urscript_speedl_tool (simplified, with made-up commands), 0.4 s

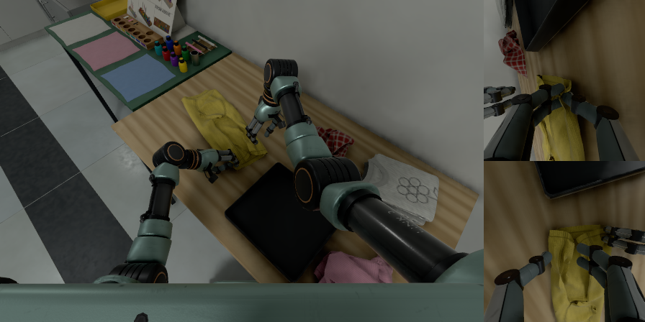R 64 609 488, -15 98 -9, -83 -18 -52, 37, tips 0 -28 146, 12 26 147, -12 26 147. L -32 671 415, 70 64 31, -59 77 -25, 0, tips 0 5 141, 12 -8 145, -12 -7 145. Base. Head 0 57. Camera 1499, 0 84 54, 100 0 0

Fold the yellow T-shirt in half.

right: speedl(in_tool([0.000, 0.001, 0.000, 0.00, 0.00, 0.00]), a=5)
right: rq_move(181)
right: set_thumb([0.000, 0.000, 0.000])
right: set_index([0.000, 0.000, 0.000])
right: set_middle([0.000, 0.000, 0.000])
left: speedl(in_tool([0.004, -0.010, 0.011, 0.00, 0.03, 0.01]), a=5)
left: rq_move(255)
left: set_thumb([0.000, 0.000, 0.000])
left: set_index([0.000, 0.000, 0.000])
left: set_middle([0.000, 0.000, 0.000])
set_base([0.002, 0.000, 0.037])
set_head([0.00, 0.00])
